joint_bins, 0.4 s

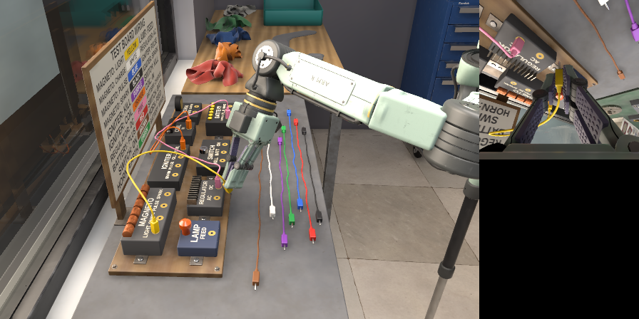R joints -65 104 81 112 101 92 86, 754 132 107, 35 30 -89, -72 69 -5, 11. Torso joints 607. Base. Camera 697 854 594, 5 -85 -52, -100 -4 -2

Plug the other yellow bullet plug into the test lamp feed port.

111 134 148 153 186 108 126 0 128 128 128 128
